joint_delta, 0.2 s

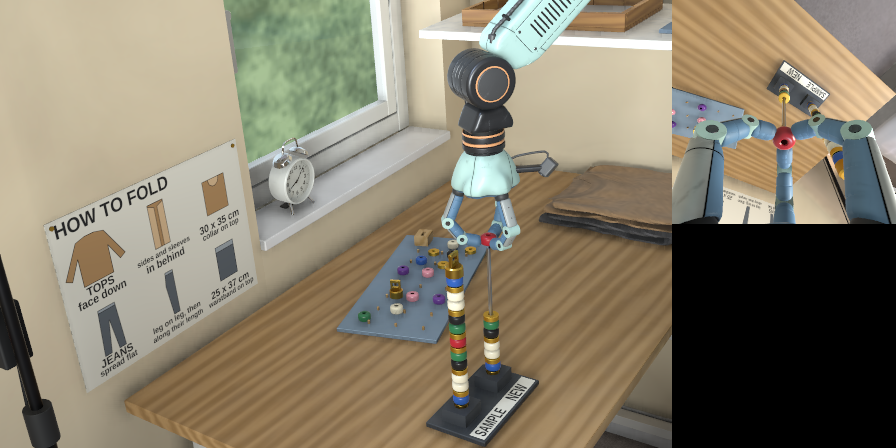R joints -48 17 109 -7 49 -41, 295 330 252, 0 0 -100, -5 100 0, 19, tips 0 -18 132, 16 8 132, -14 9 132. Torso joints 283. Base. Camera -259 1373 817, 57 -72 -40, -80 -59 -10

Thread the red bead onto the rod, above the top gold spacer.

R501509506498485501485t500503499i495497498m504498498 B500500500
